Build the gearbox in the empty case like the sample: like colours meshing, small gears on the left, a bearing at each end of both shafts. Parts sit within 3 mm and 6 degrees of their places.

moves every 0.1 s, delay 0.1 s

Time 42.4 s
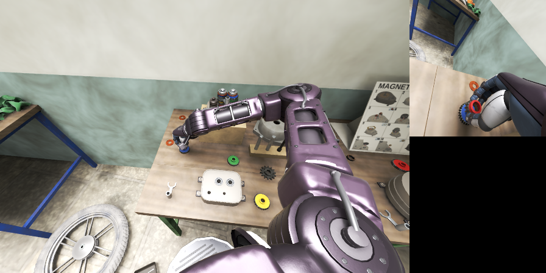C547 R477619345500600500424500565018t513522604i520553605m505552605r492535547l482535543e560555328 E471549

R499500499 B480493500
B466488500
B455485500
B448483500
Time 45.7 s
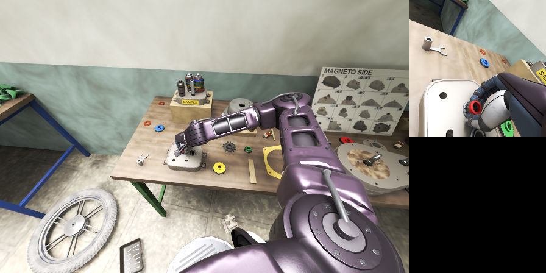C547 R477625343496600499440499580021t511520604i520553605m505553605r492536547l482535543e558561328 E471549

Rt501493500i500510500m500510500r500499504l501498502
Rt501497500i500508500m500508500r500499503l501498503
R499500499t501500500r500498506l500499504
R499499499i500501500r500500503l500499503
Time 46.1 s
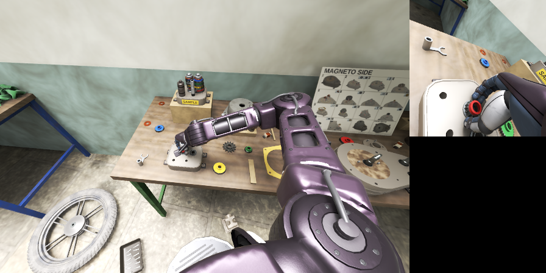C547 R477625343496600499440499580035t512514604i520562605m505562605r492535550l482533545e558561328 E471549

R499495499r500500503
R500489499r500500502l500500501
R500480499l500500501
R499474499r500500502l500500501
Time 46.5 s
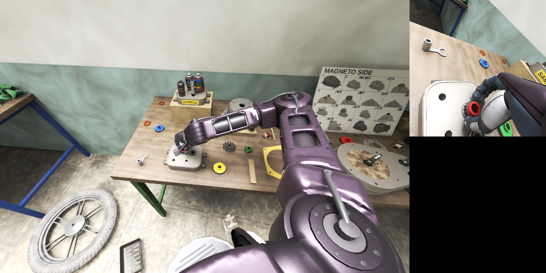C547 R477622343497600499440499580034t512516604i520562605m505563605r492535553l482533548e559559328 E471549

R499480499l500500501
Rr500500501l500500501
Rr500499501l501500502
hold
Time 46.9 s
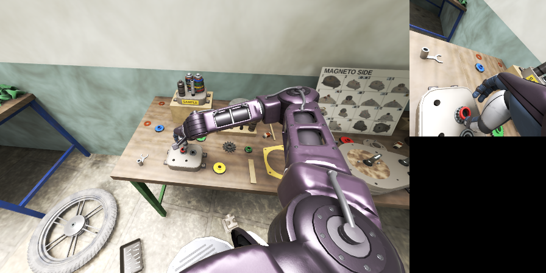C547 R477616343496600499440499580034t512516604i520562605m505563605r492534555l482533549e559557328 E471549

hold
B499497499
B494489498
B488478495
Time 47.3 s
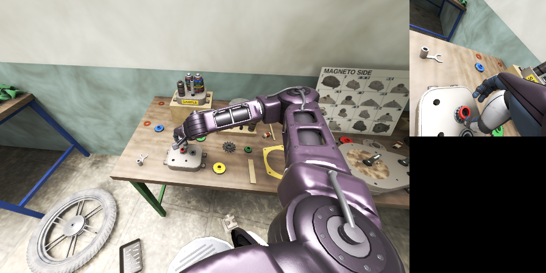C547 R478616343497600499440499580034t512516604i520562605m505563605r492534556l483533550e561557328 E472549

B482467493
B477458491
B473450490
B471446488
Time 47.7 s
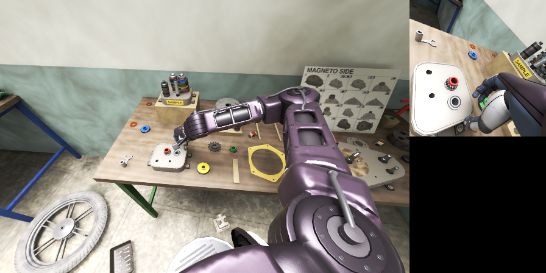C547 R478616343497600499440499580034t512516604i520562605m505563605r492534556l483533550e560557328 E472549

B471446488
B471447488
B473451490
B477458491
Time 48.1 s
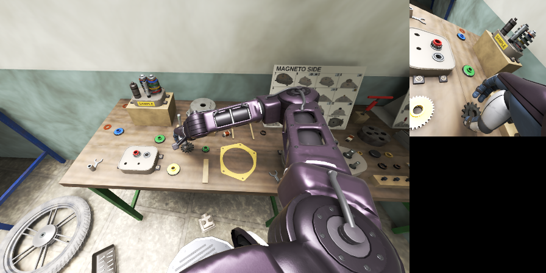C547 R477616343496600499440498580034t512516604i520562605m505563605r492534556l483533550e558557328 E471549

B482467493
B488477495
B494489497
B497494498
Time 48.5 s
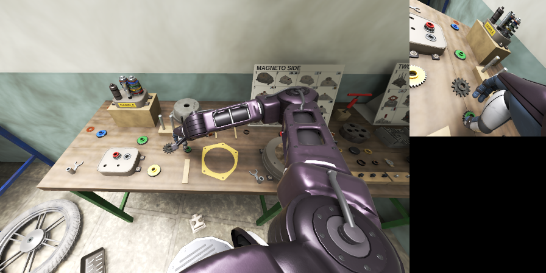C547 R476616343496600499440498580034t512516604i520562605m505563605r492534556l483533550e557557328 E471549

B494488498
B488475495
B482464492
B478455490
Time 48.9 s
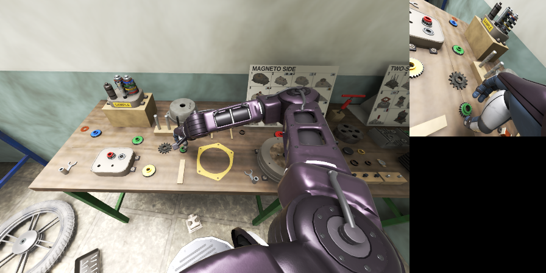C547 R478616343497600499440499580034t512516604i520562605m505563605r492534556l483533550e561557328 E472549

B475448489
B473446489
B473446489
B475448489
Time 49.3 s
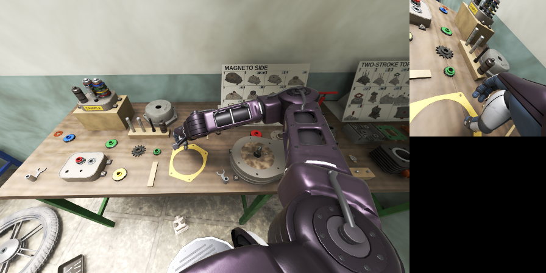C547 R477616343496600499440499580034t512516604i520562605m505563605r492534556l483533550e559557328 E471549

B477454490
B481462491
B486471494
B492482496
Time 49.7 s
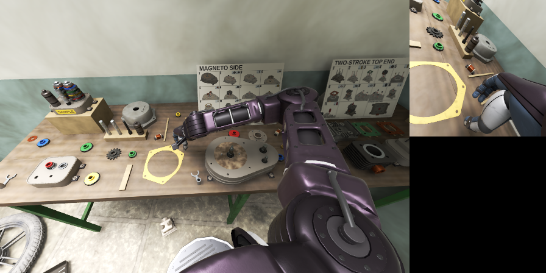C547 R476616343496600499440498580034t512516604i520562605m505563605r492534556l483533550e558557328 E471549

hold
hold
R512502518500493499500t500497500i500503500m501502500 B500500500
R530505536500485499500t500485500i500515500m501514500
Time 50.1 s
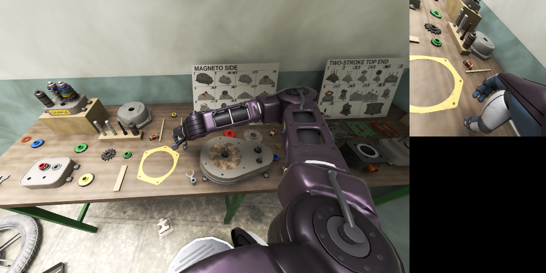C547 R479616345497600499437499578035t512516604i520563605m505563605r492534556l483533550e562557327 E471549

R543506546500481499500t500481500i500519500m500518500
R541506546501481499500
R537505544501481498500
R537505542502481498500
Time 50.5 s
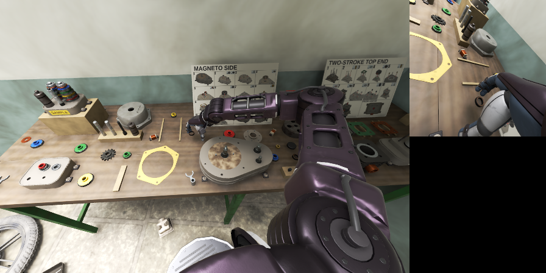C547 R494619364499600498419500559071t512498605i520581605m505581605r492534556l483533550e570554323 E471549

R540505536502480499500m500501500
R542506526501480499500
R542505516501479500500
R540505509500479500500
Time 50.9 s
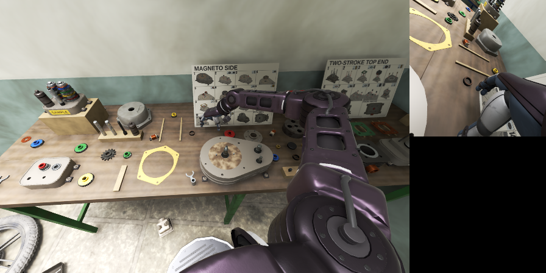C547 R511622376501600500406501535073t512497604i520582605m505581605r492534556l483533550e573558321 E471549

R540505503500479500500
R540506499500479500500
R542506498501479500500e502504498
R540505498501480499500
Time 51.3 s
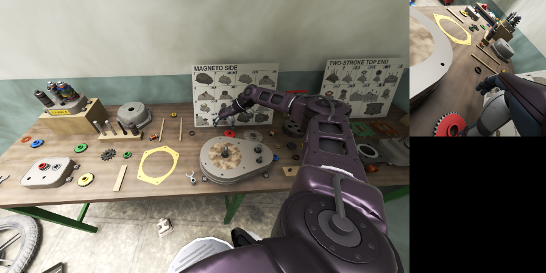C547 R528624377500600500400500506073t512497604i520582605m505581605r492534556l483533550e575561319 E471549

R525502499500487499500
hold
R500500498
R499500498
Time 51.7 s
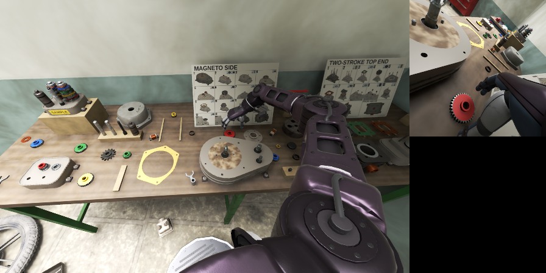C547 R535625377500600500400500495073t512497604i520582605m505581605r492534556l483533550e574561320 E471549

R500500499501500500500
hold
R499499499
hold
R496505498500502500500
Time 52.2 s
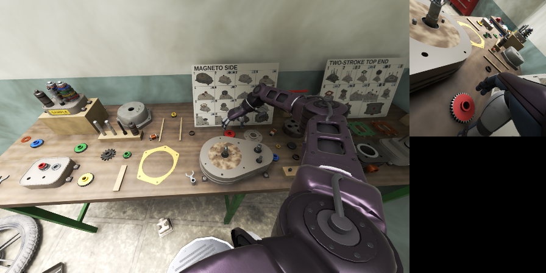C547 R535625377500600500400500495073t512497604i520582605m505581605r492534556l483533550e574561320 E471549

R491517496500506500500
R489524496500507500500
R492524497
R496517498
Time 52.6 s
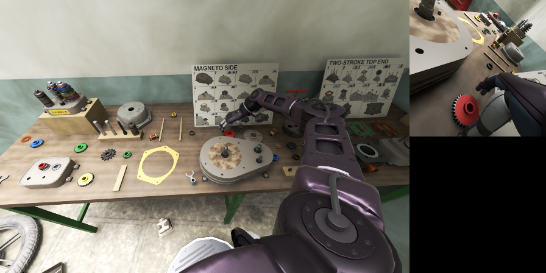C547 R532632376500600500400500502073t512497604i520582605m505581605r492534556l483533550e573565320 E471549

hold
R500501499
hold
hold
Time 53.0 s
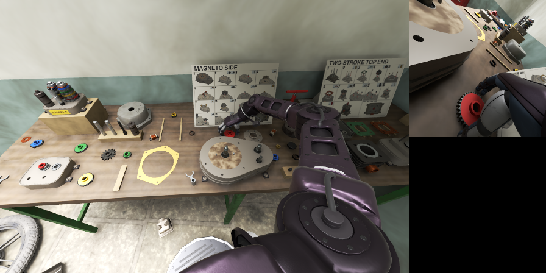C547 R531635376500600500400500502073t512497604i520582605m505582605r492534556l483533550e573566320 E471549

Rt500505500i500495500m500495500
Rm500494500
Rt500505500i500495500
R500500499t500505500i500495500m500494501
Rt500505500i500495500m500494501
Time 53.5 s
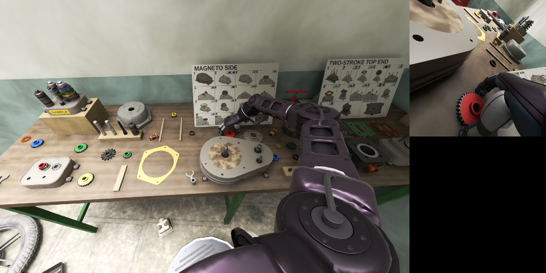C547 R531635376500600500400500502062t513502604i520576605m505578605r492534556l483533550e573566320 E471549

Rt500505500i500495500
Rt500499500i500495500
Rt500499500i500495500m500495500
Rt500498500i500495500
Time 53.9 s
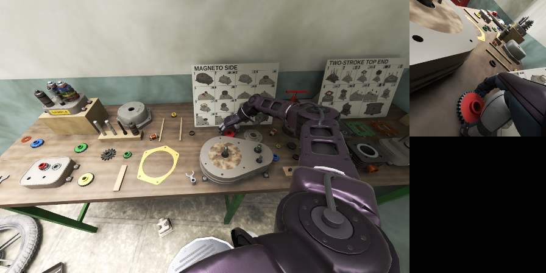C547 R531635376500600500400500502056t512504604i520570605m505575605r492534556l483533550e573566320 E471549

Ri500501500m500495500
Rm500495500
Rm500495500
Rm500495500
Rm500495500
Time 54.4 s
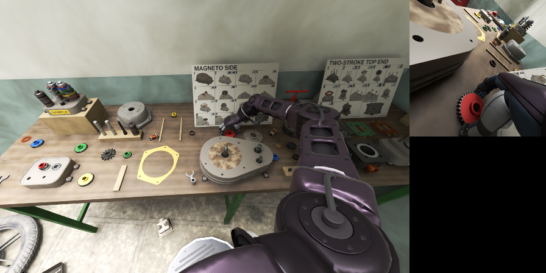C547 R531635376500600500400500502055t512503604i520571605m505571605r492534556l483533550e573566320 E471549

Rm500495500
Rt500501500m501500500
Rt500507500i500497500m500498500r500500499l500500499
Rt501513500i500494500m500495499r500500497l500500498
R500497499t501516499i500492499m500493499
R497480498m500492499l501500498
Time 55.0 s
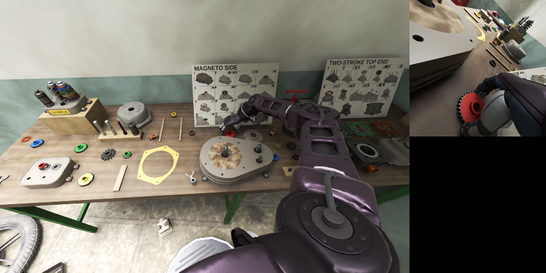C547 R531635376500600500400500502051t513506605i520569605m505570605r492534554l482533549e573566320 E471549

R491463497500501500500t500515499i499491500m500490499r500500498l501500498
R477463494500507500500i499492500r500500498e509479498
R463475490500514500500m500490498r500500498l500500498
R452485488500518500500t500516499m500491498r500500498l500500498
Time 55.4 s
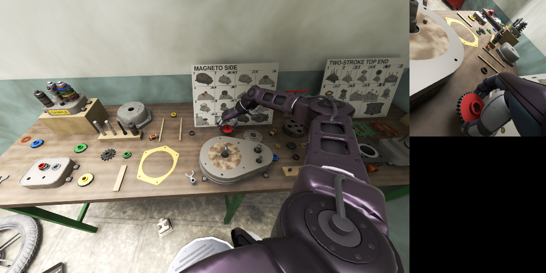C547 R523623374500600500401500511050t513506605i520568606m505569605r492534551l483533547e576559319 E471549

R448490487500518500500
R447491487500518501500r500500498l500500498
R447491486500518501500
R448491486500518501500
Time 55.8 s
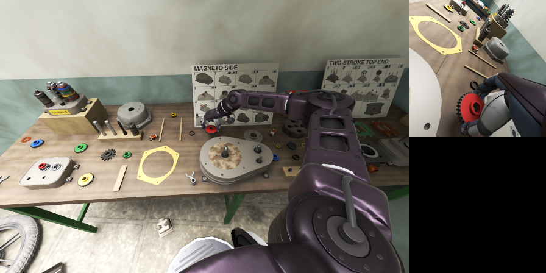C547 R502620369500600500407500536050t513506605i520568606m505569605r492533549l482533544e572555321 E471549

R448492487500518500500r499501499l500501499e471487516
R447492487500519500500
R447492487500519500500
R447492487500519501500
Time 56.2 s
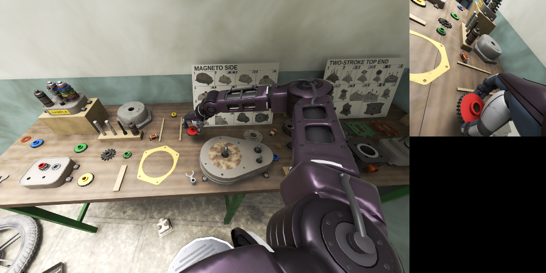C547 R481617364501600500419501558050t512506605i520568606m505569605r491534548l482534544e559551328 E471549

R448492487500519501500t501516499r500501499l500501499
R448492486500519500500
R451492487500517500500
R468494492501511500500e469499503
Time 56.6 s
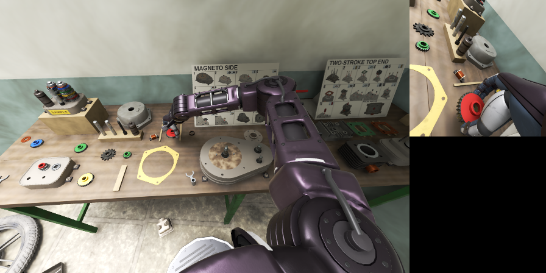C547 R460614359501600500436501577050t513506605i520568606m505569605r492535547l482535543e540553332 E471549

R488497496e487497501
hold
hold
hold
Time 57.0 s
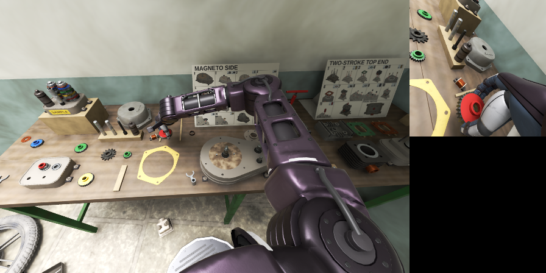C547 R457613358500600500439500579050t513506605i520568606m505569605r492535547l482535543e537552332 E471549

hold
hold
R499498498
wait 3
B500502500
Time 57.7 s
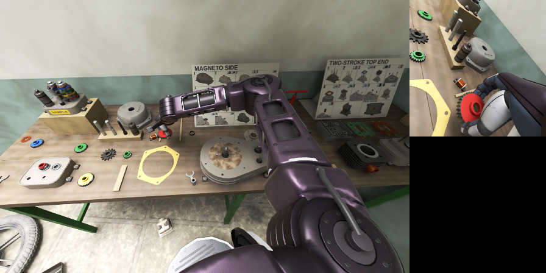C547 R457613358500600500439500579050t513506605i520568606m505569605r492535547l482535543e537552332 E471549

B502508500
R499499498500500500500 B504517500
R497499498 B505527499
B507536499
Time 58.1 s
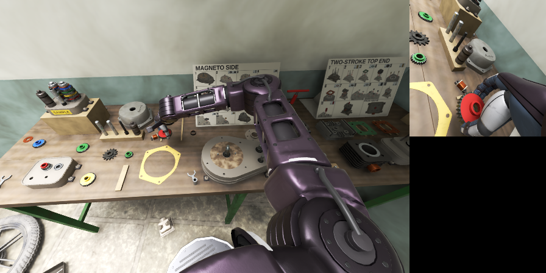C547 R456613358500600500439500579050t513506605i520568606m505569605r492535547l482535543e534552331 E471549

B508544499
B510550499
B511556499
B512560499
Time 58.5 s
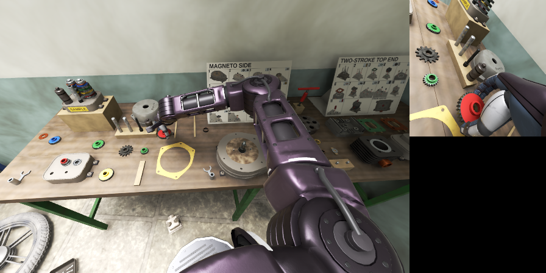C547 R456613358500600500439500579050t513506605i520568606m505569605r492535547l482535543e533552331 E471549

B512564499
B513566498
B513567498
B513567499
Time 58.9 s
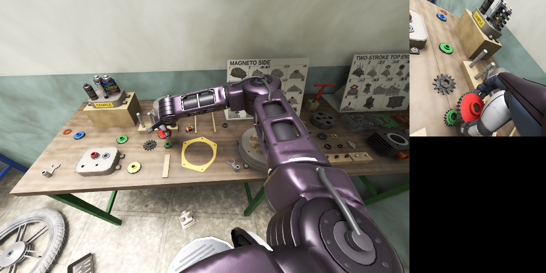C547 R457613358500600500439500579050t513506605i520568606m505569605r492535547l482535543e533552331 E471549

B513564499
B512563499
B511558499
B510554499
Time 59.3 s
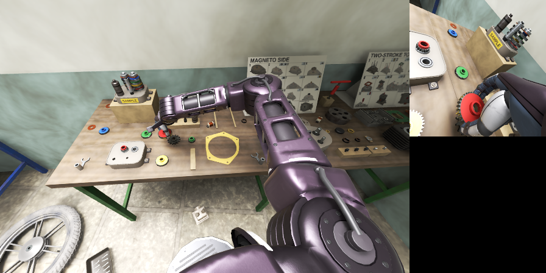C547 R457613358500600500439500579050t513506605i520568606m505569605r492535547l482535543e534552331 E472549

B510547499
B508539499
B506531499
B504522499
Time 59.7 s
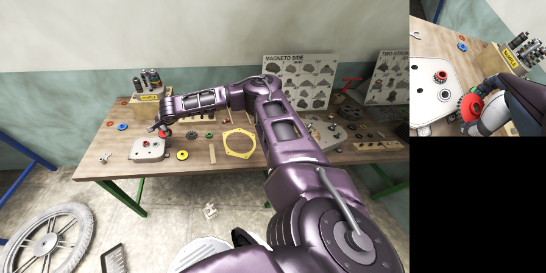C547 R457613358501600500439500579050t513506605i520568606m505569605r492535547l482535543e536552332 E472549

B503513500
hold
hold
hold
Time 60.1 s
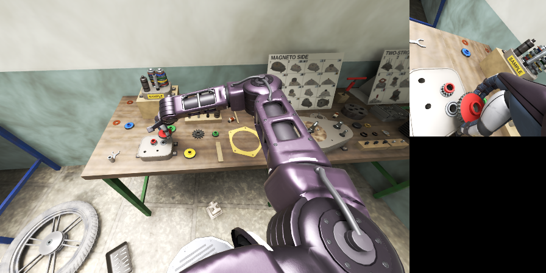C547 R457613358501600500439500579050t513506605i520568606m505569605r492535547l482535543e538552332 E472549

hold
hold
R489513492500499500500
R482526488500498500500
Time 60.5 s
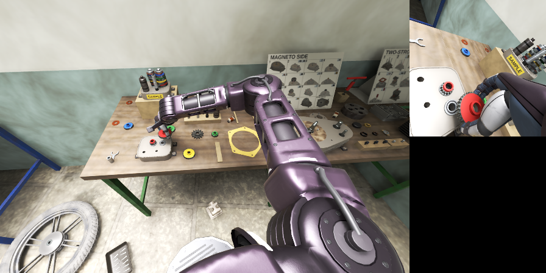C547 R457614358500600500439500579050t513506605i520568606m505569605r492535547l482535543e536553332 E472549

R485522489
R493508495
R499499498
hold
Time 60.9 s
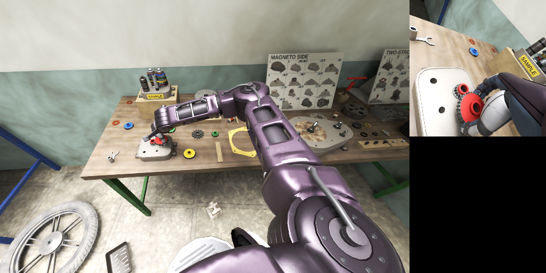C547 R452621355500600500437500578050t513506605i520568606m505569605r492535547l482535543e532557332 E472549

hold
hold
R499504499501500499500
R499508500502500499500
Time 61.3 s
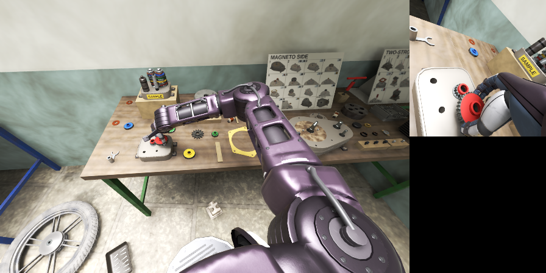C547 R452621355501600500437500578050t513506605i520568606m505569605r492535547l482535543e531557332 E471549

R499509500
R500507499
R500503499
Rt499516499r500501499
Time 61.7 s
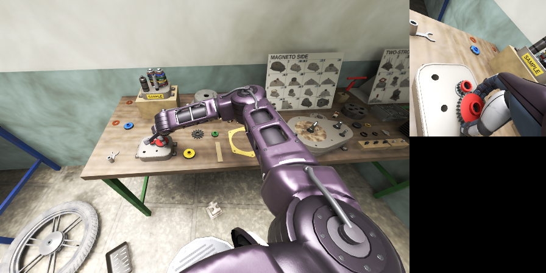C547 R452625355501600502437499578050t513506605i520568606m505569605r492535547l482535543e531559332 E471549

hold
hold
hold
hold
